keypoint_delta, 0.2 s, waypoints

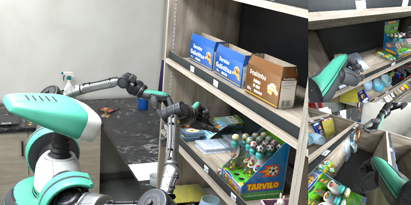R 226 557 1523, 88 41 23, -25 0 97, 17, tips 14 24 124, 15 70 126, 6 43 74, -10 40 66, -22 39 60. L 84 621 1789, 37 81 -46, -93 30 -22, 5, tips 15 -37 125, 21 -57 125, 4 -57 125, -13 -57 122, -28 -60 109. Base. Camera 745, 2 30 95, 100 -5 0

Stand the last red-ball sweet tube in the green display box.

R508513516478535507478535497t500501500i500499500m500500500r500500500l500500500 L500500501497502499505500501t500500500i500500500m500500500r500500500l500500500 B500500500
